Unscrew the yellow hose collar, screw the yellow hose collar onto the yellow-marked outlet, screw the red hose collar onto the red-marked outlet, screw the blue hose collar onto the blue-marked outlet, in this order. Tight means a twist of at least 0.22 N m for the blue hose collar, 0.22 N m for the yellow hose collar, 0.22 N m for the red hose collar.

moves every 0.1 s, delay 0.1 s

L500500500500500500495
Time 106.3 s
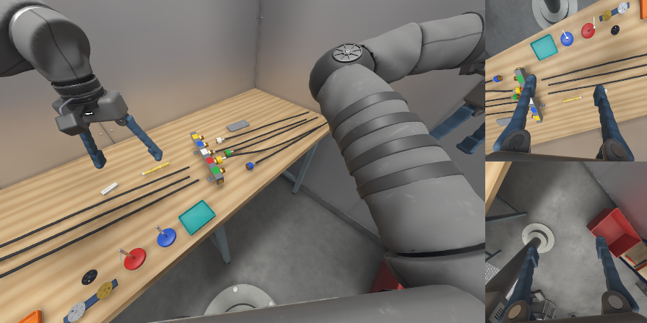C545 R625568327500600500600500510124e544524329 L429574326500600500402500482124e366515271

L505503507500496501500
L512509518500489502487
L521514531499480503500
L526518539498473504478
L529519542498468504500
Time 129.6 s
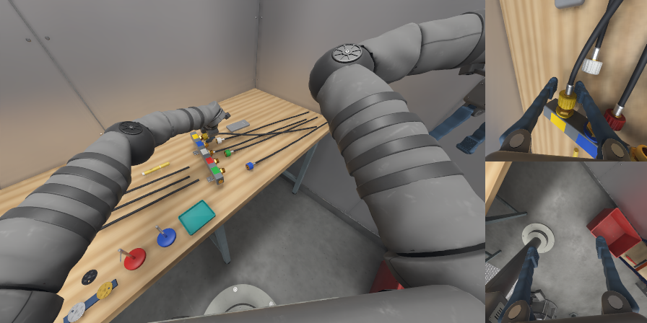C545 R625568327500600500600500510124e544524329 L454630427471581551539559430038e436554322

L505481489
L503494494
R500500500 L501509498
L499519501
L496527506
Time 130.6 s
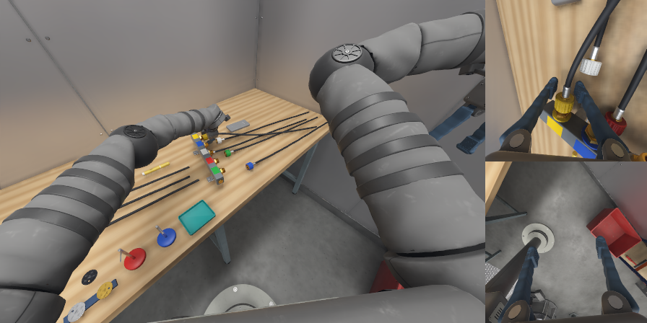C545 R625568327500600500600500510124e544524329 L453634429471581551540559429037e439559322

L507470486
L507468485
L505480489
L503494493
R500500500 L501508498
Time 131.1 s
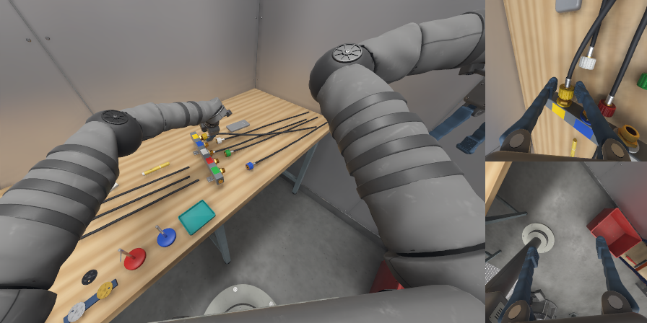C545 R625568327500600500600500510124e544524329 L456626424471581551539559430037e433549323

L499519501
L496527507
L493531512
L491523516
L491505517
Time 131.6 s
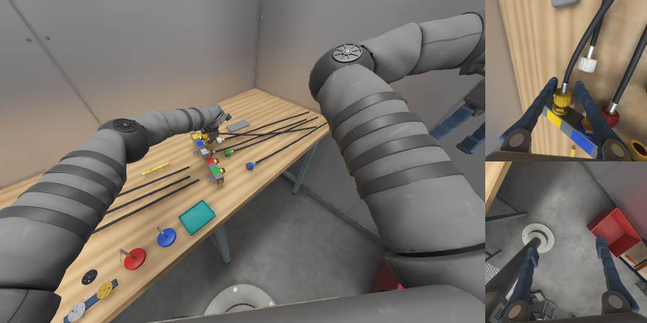C545 R625568327500600500600500510124e544524329 L454634427471581551539559430037e436555322

L497487506
L504475494
L508470486
L507468485
L505480489
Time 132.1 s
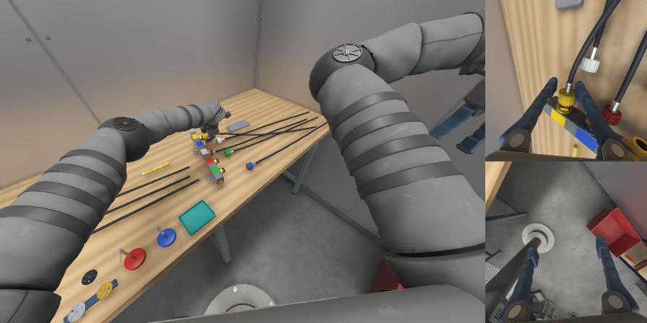C545 R625568327500600500600500510124e544524329 L455629426471581551539559429038e436554323

L503494494
L501509498
L499519501
L496527506
L493530512
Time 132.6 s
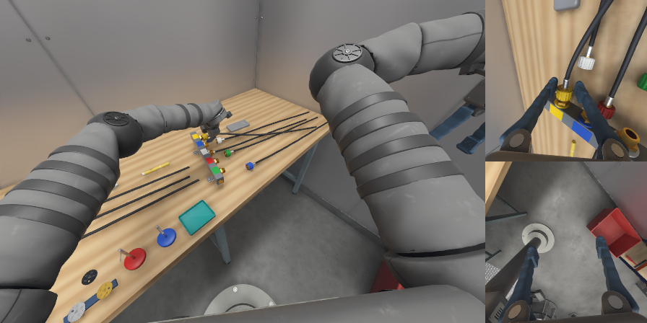C545 R625568327500600500600500510124e544524329 L455629425471580552539559430037e433551322

L491523516
L491506518
L495491510
L501483499
L505482490
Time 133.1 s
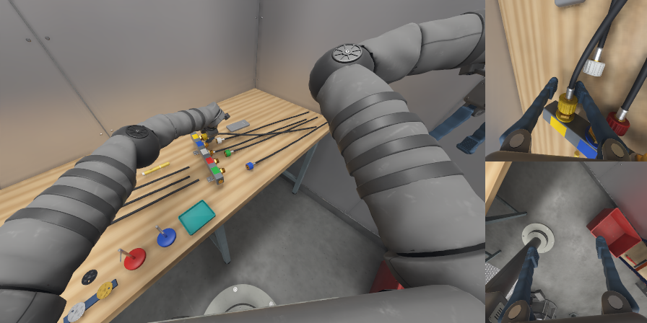C545 R625568327500600500600500510124e544524329 L453633430471581551540559429037e440559322

L506479487
L504483490
hold
hold
hold
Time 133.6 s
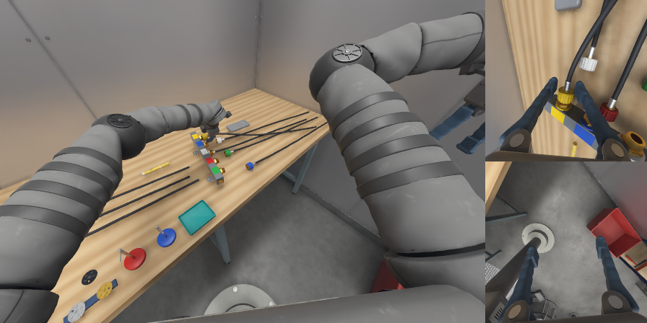C545 R625568327500600500600500510124e544524329 L455628426471581551539559429038e434552322

hold
hold
hold
L501500498
L502504495
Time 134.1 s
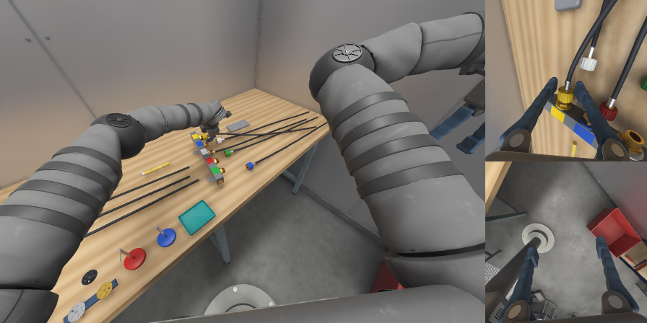C545 R625568327500600500600500510124e544524329 L455628425471581551540559429037e434552322

L501510497
L499518501
L496523506
L495524509
L493513513
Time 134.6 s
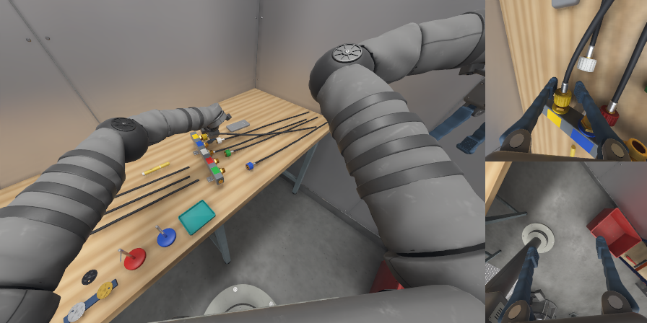C545 R625568327500600500600500510124e544524329 L454633426471580552539559430037e435554323

L493500514
L497485506
L504475493
L507470486
L507468486
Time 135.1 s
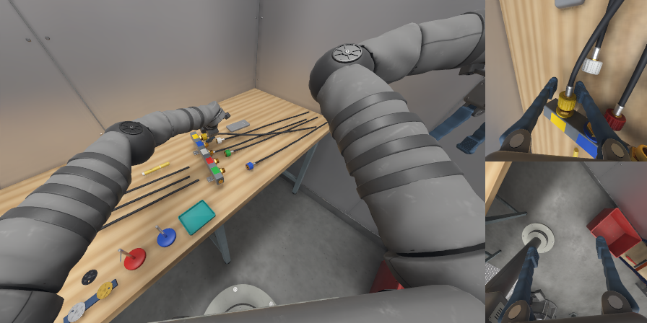C545 R625568327500600500600500510124e544524329 L454630427471581551539559429038e436554322

L506480489
L503494494
L501509497
L500521500
L497529505
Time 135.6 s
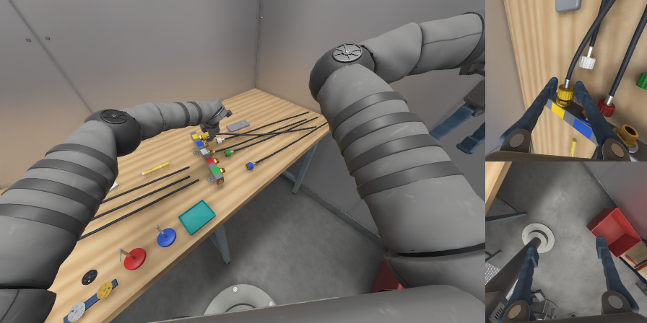C545 R625568327500600500600500510124e544524329 L455628424471581552539559430037e433551322

L494532511
L491523516
L490505519
L494489512
L500482501
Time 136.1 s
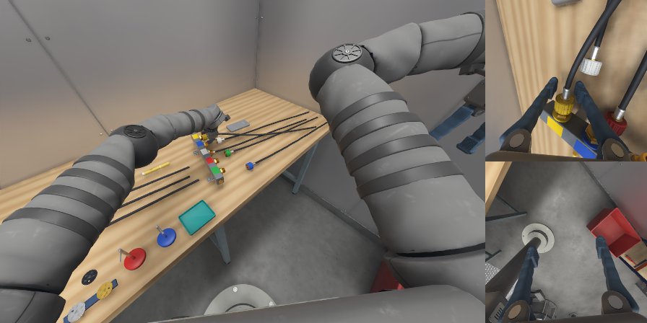C545 R625568327500600500600500510124e544524329 L452634430471581551540559429037e440559322

L505480491
L506478488
L508486485
L508497486e486491499
L504508492
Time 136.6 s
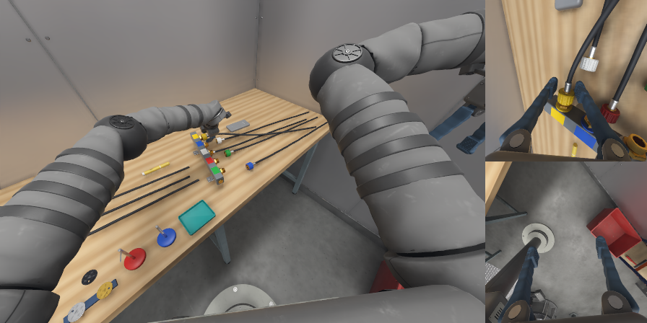C545 R625568327500600500600500510124e544524329 L455629426471580552539559430037e435553322

L500518499
L497524505
L495525507
L493513513
L491500516
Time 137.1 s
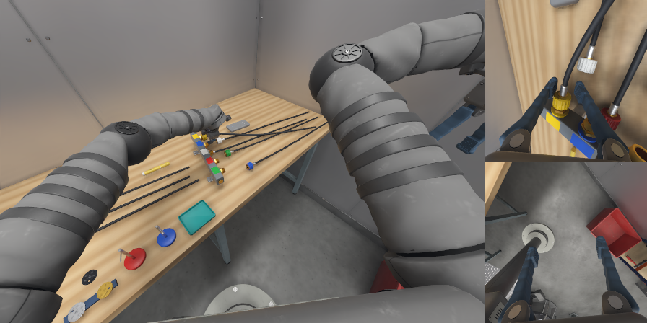C545 R625568327500600500600500510124e544524329 L454635428471581551539559430037e437558322

L494488511
L500481500
L504480491
L506478487
L508486485
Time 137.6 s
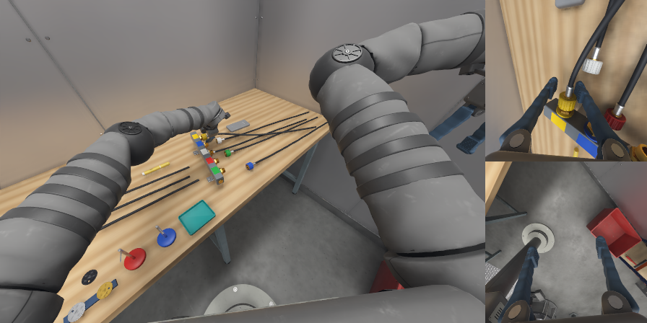C545 R625568327500600500600500510124e544524329 L454630427471581551540559430038e436555322

L508497486
L504508492
L500518499
L496525505
L495526508
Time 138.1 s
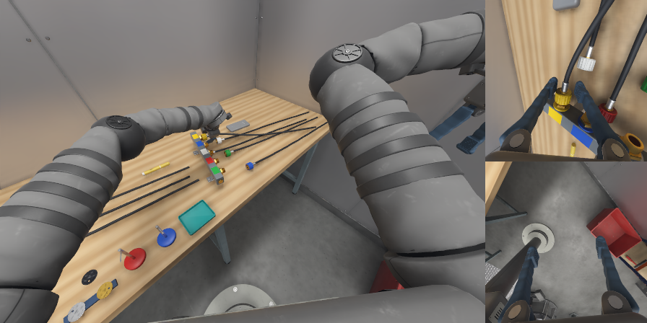C545 R625568327500600500600500510124e544524329 L455631426471580552539560430038e434553322

L492514513
L491500516
L494488511
L500482501
L504481492
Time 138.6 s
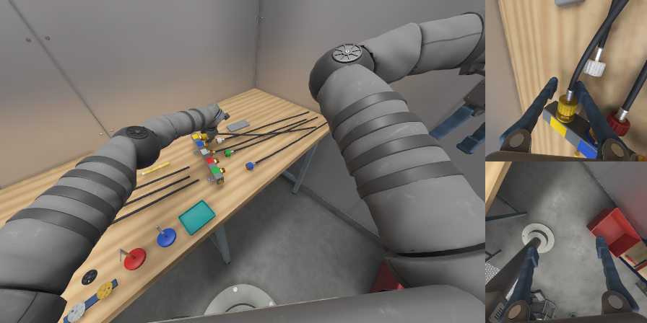C545 R625568327500600500600500510124e544524329 L452634430471581551540559429037e440559322

L505479489503500501500
L504485491513500507500
L502493494522500513462
L502498497521500512500
L501500498
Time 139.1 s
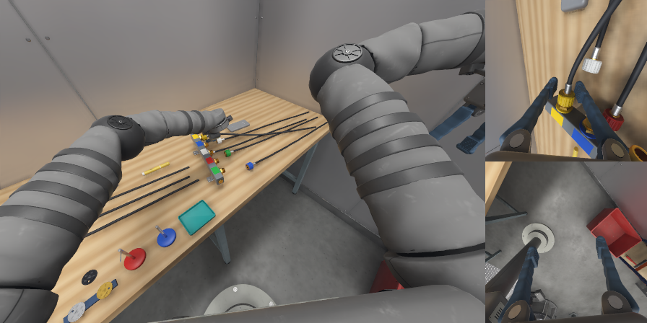C545 R625568327500600500600500510124e544524329 L454629427464569563534572440037e434553322

hold
hold
hold
L500500499499500500500
L500500499494500497500
L500501498489500494500
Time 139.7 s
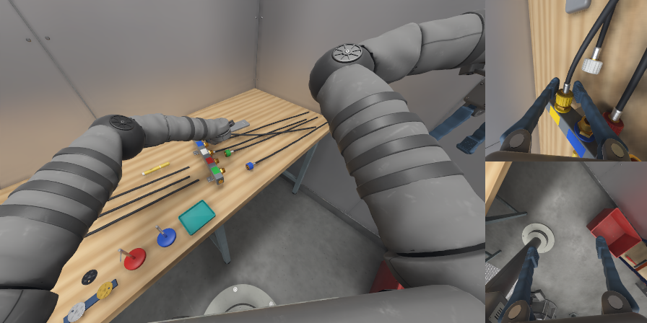C545 R625568327500600500600500510124e544524329 L454630427462563568531578445029e434552322

L501501498485500492500
L501501498483500491500
L501501498482500490500
L501500497483500490500
L501500497485500491500
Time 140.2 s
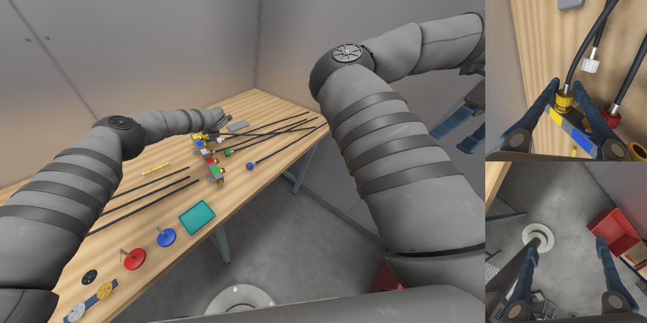C545 R625568327500600500600500510124e544524329 L454631426470579553539561431028e435554322

L502499497487500493500
L501498497491500495500
hold
hold
hold
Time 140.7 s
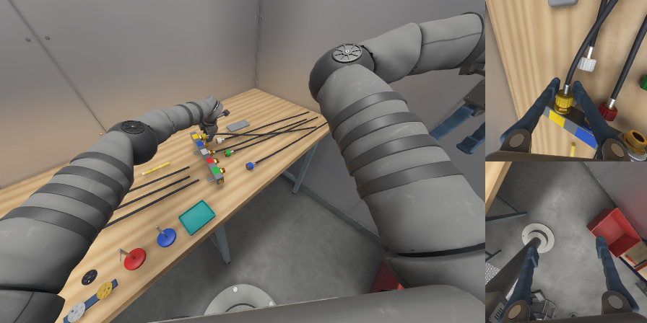C545 R625568327500600500600500510124e544524329 L455631426476587543543549424027e440556322

hold
L500500500500500500500
hold
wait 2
L500500500500500500515
hold
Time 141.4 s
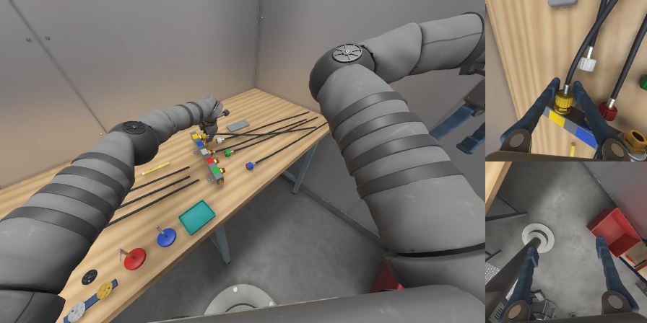C545 R625568327500600500600500510124e544524329 L454631426476587543543549424027e440557323

hold
L500500499
L501499499
L503491495498500499500
L505479490
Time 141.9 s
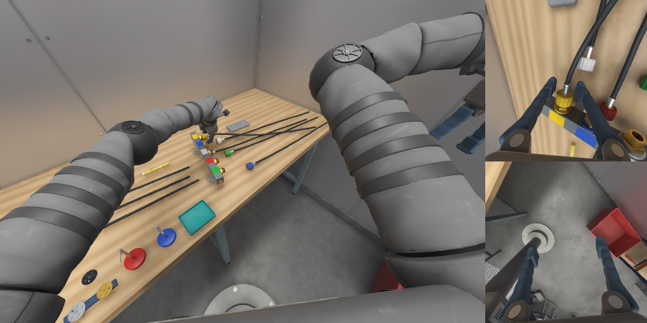C545 R625568327500600500600500510124e544524329 L455631426476587542543549424042e440556323

L508468485
L509462482499500499496
L511465474495500497500
L513470466490500494490
L513482457484499491500
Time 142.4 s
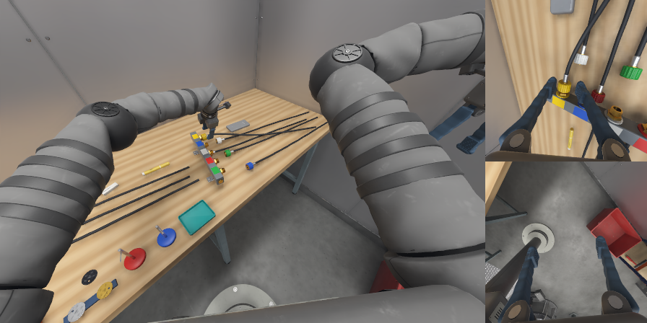C545 R625568327500600500600500510124e544524329 L459617418479590539544544422040e431543322

L513495452479499489490
L511505454480499489500
L508509461484499491500
L505507473490500494500
L503505484
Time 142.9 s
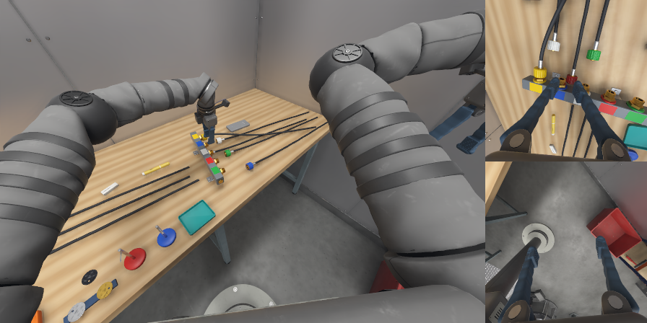C545 R625568327500600500600500510124e544524329 L462617402490598519549521416030e425540321

hold
hold
hold
hold
hold
L507510508499500500493
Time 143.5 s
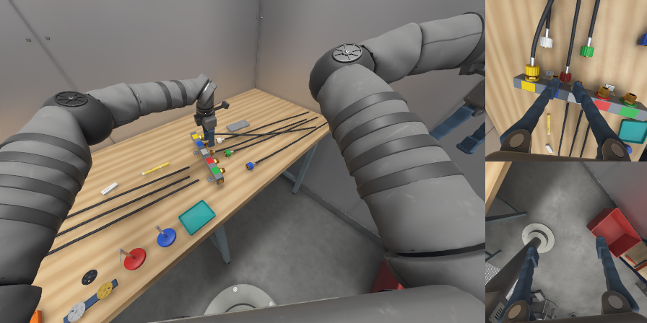C545 R625568327500600500600500510124e544524329 L463618400491598515549518415030e423540320

L513521514498500499500
L514536516497500499500
L509545514497500499500
L503546510
L500542507
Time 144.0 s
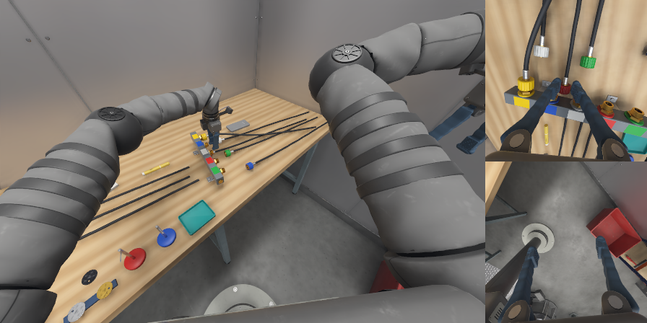C545 R625568327500600500600500510124e544524329 L466629404493599511550514414023e434548322

L498532505
L498524503
L499514502
hold
hold
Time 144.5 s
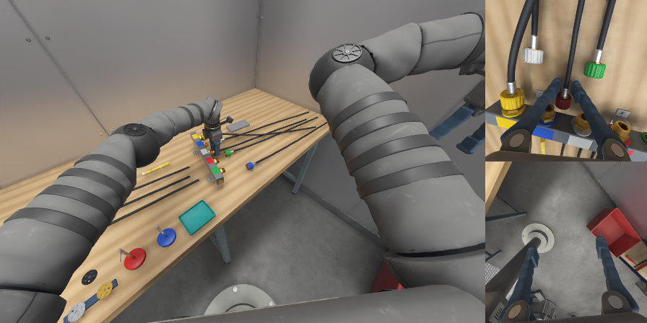C545 R625568327500600500600500510124e544524329 L466640406493599512550514414023e441558322

L500501500500500500477
hold
hold
hold
hold
hold
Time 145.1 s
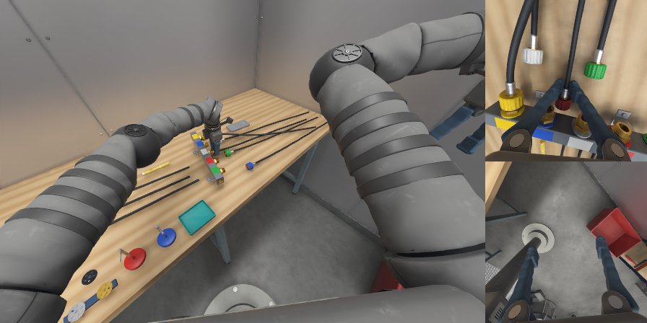C545 R625568327500600500600500510124e544524329 L466641406493599512550514414012e441558322

hold
hold
L506499504
L512499509
L518497511501500500500
L523487513504500500500
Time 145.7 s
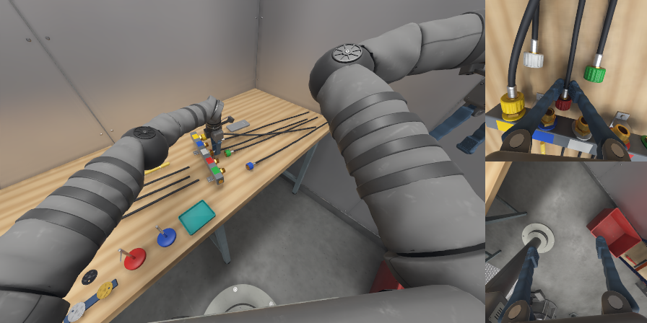C545 R625568327500600500600500510124e544524329 L468641407493599511550513414011e445560322

L526475514508500500500
L525469510509501500500
L520468501509501500500
L516470493509501499500
L517475482508501498500
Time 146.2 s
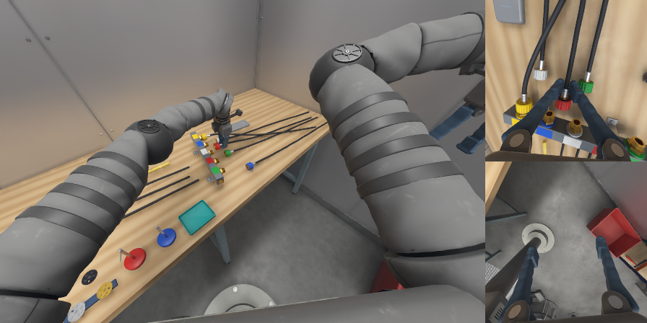C545 R625568327500600500600500510124e544524329 L478630411492597523549523416011e445552323

L523483468506501498500
L529491456504500499500
L532497449
L526502451
L512509460
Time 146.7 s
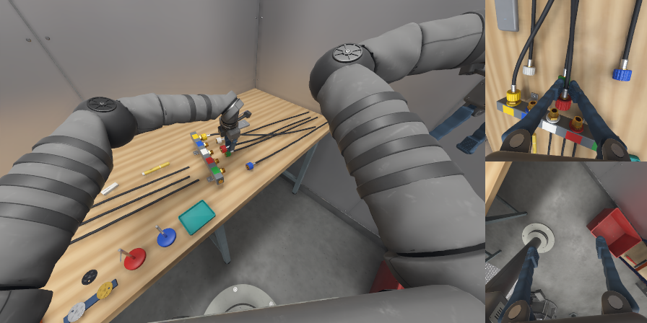C545 R625568327500600500600500510124e544524329 L487626397494595529549529418011e433543322

L500511471
L492510481
L491505488
hold
hold
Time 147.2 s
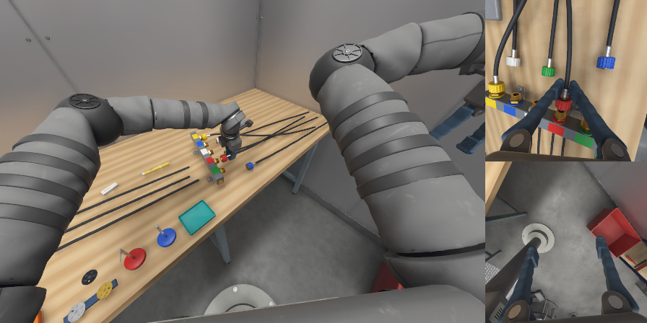C545 R625568327500600500600500510124e544524329 L487629387494596529549528418011e427541321

L499500499
hold
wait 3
L497500499500502499500
L495500498500503498500
L494500498
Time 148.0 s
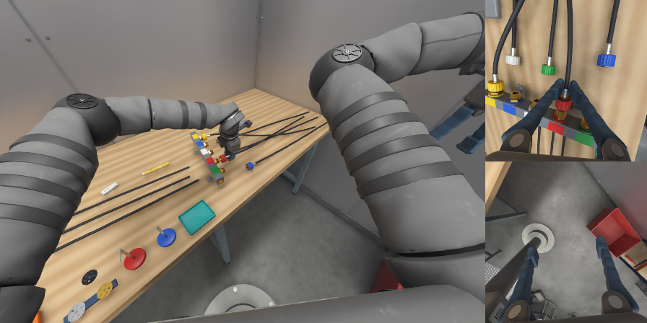C545 R625568327500600500600500510124e544524329 L486629386494596529549528417011e426541321

L494500497
L495500497
L494499497
L495499498
L494499498
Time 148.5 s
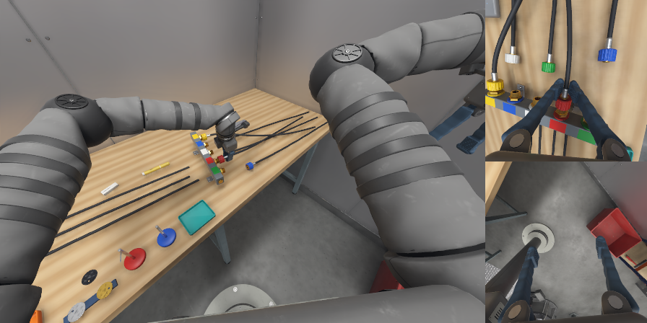C545 R625568327500600500600500510124e544524329 L484629385496596529547527416011e422541320

hold
L497498500
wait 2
L498498499494500497500
L498499499487500493500
L499499499481500490500
